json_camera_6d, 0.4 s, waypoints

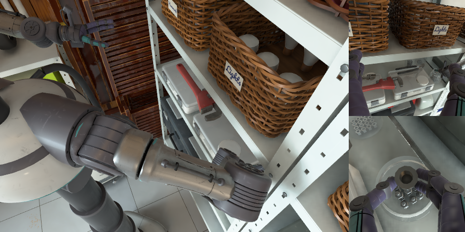R 272 193 728, 80 40 46, -5 79 -61, 17, tips 0 -15 96, 8 14 97, -8 12 97. L -171 -211 616, 100 -1 5, 4 77 -64, 83, tips 0 50 96, 8 -49 97, -8 -49 97. Camera 801, -3 -61 -79
{"right": {"position": [0.272, 0.193, 0.728], "rotation": [0.603, -0.460, -0.652, -0.050, 0.794, -0.606], "gripper": 0.017, "thumb": [0.000, -0.015, 0.096], "index": [0.008, 0.014, 0.097], "middle": [-0.008, 0.012, 0.097]}, "left": {"position": [-0.171, -0.211, 0.616], "rotation": [0.038, -0.640, -0.767, 0.040, 0.768, -0.639], "gripper": 0.083, "thumb": [0.000, 0.050, 0.096], "index": [0.008, -0.049, 0.097], "middle": [-0.008, -0.049, 0.097]}}

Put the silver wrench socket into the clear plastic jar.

{"right": {"position": [0.273, 0.192, 0.728], "rotation": [0.603, -0.459, -0.652, -0.050, 0.794, -0.605], "gripper": 0.022, "thumb": [0.000, -0.019, 0.096], "index": [0.008, 0.018, 0.097], "middle": [-0.008, 0.016, 0.097]}, "left": {"position": [-0.171, -0.211, 0.617], "rotation": [0.037, -0.640, -0.767, 0.040, 0.768, -0.639], "gripper": 0.083, "thumb": [0.000, 0.050, 0.096], "index": [0.008, -0.049, 0.097], "middle": [-0.008, -0.049, 0.097]}}
